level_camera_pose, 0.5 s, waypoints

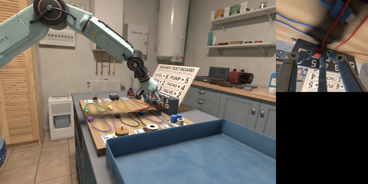R 104 211 772, 45 81 37, -40 -18 90, 10, tips 0 -26 146, 8 2 146, -1 3 144. Base. Camera 1116, 1 21 98, 100 -5 0
R526553443545581537460482590010t500500500i500500500m500500500 B500500500

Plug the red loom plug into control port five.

R528553444545581537459482590029t500530484i465482467m529481467
